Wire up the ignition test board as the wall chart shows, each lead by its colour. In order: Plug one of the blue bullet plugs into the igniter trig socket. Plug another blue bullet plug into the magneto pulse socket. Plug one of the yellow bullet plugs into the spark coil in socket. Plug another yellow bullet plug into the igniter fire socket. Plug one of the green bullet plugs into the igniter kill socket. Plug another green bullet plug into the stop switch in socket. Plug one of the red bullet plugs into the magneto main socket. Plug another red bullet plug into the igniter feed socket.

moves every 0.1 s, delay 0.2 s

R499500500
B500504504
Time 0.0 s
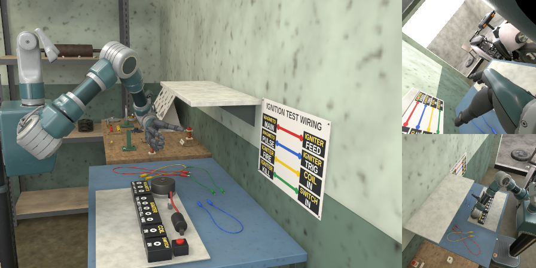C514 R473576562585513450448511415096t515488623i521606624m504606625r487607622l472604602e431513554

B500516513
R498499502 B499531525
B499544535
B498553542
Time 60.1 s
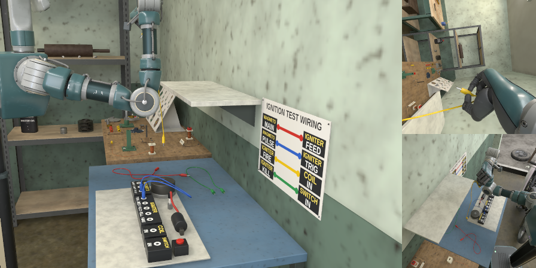C514 R446491618526561574428462558001t519535606i518557608m506545563r490543556l478542551e451547558

hold
hold
R501501491499502500500
R504502479498505499500
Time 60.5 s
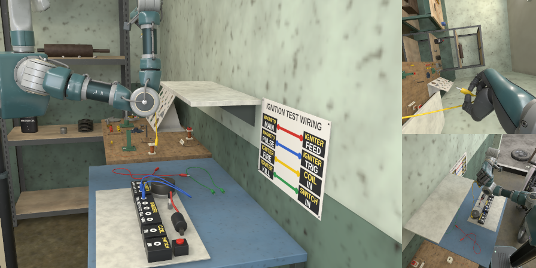C514 R446491618526561574428462558001t519535606i518557608m506545563r490543556l478542551e451547558

R508502467497510499500e498498459
R511503459497514500500e495497449
R513504453497516500500e491500448
R513505451498517499500t500509496i502491494e485501444
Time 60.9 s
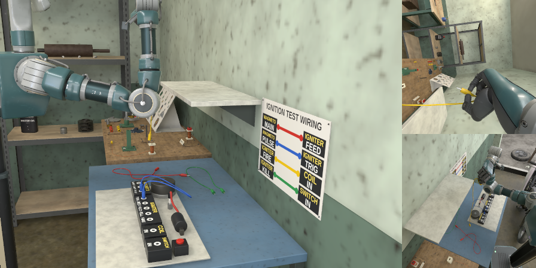C514 R450492608535564569434464566001t519535606i518557608m506545563r490543556l478542551e450546544

R513505451499519499500t500510495i502489493e481503445
R514504451499519499500t501512494i503488492
R514505451499519498500t501514492i503487491
R516506451500519498500t501516491i503485490
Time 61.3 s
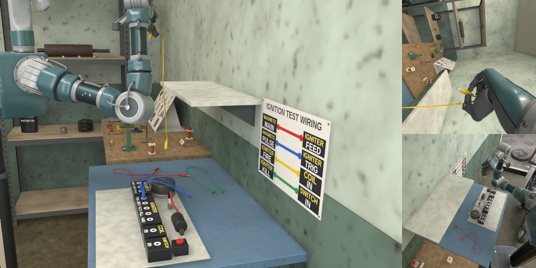C514 R458494586552564556454466582000t518535606i518556608m506545563r490543556l478542551e445547522

R517507452500519499500t501517490i504484488e478510469
R519508453499519499500e480509474
R523511456498518499500
R528516462498518499500e487515490
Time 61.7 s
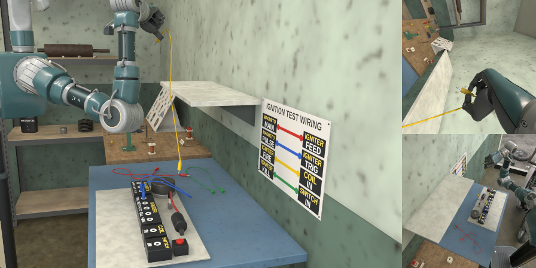C514 R468497565567563540477467592000t519536606i519556607m506545563r490543556l478542551e437551509

R535521471497518500500e485516489
R539525479497518500500e488516495
R542528488496517501500e493516501
R543531496496517502500
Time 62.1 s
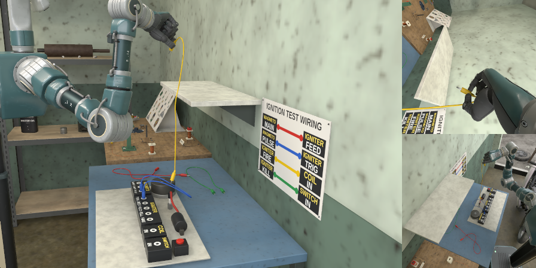C514 R482504550575563519501470595000t519536606i519556607m506545563r490543556l478542551e432557505

R543533501495517502500
R542534502495517502500
R539537500495516502500
R536541497495515503500
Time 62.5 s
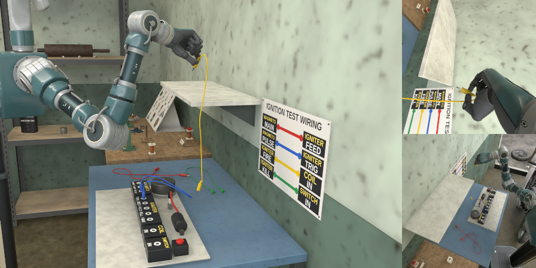C514 R501518547575566496526476594000t518536606i519556607m506545563r490543556l478542551e430561506

R528544491495515503500
R519546485495514503500
R508547479495513503500
R500547474495513502500t501515492i503485490
